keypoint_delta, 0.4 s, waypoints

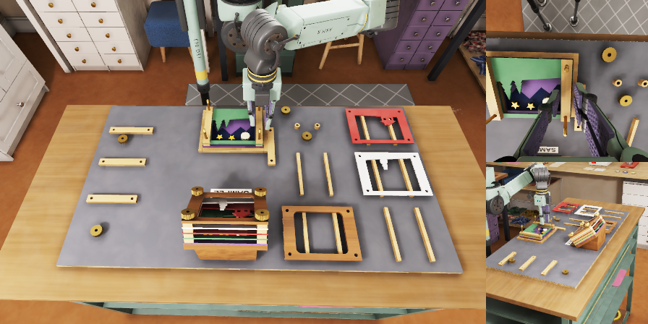R 34 583 494, 0 100 0, 100 0 0, 25. Base. Camera 1508, -2 85 53, 100 2 0

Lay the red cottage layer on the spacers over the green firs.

R537462501501500477498500525 B500500500
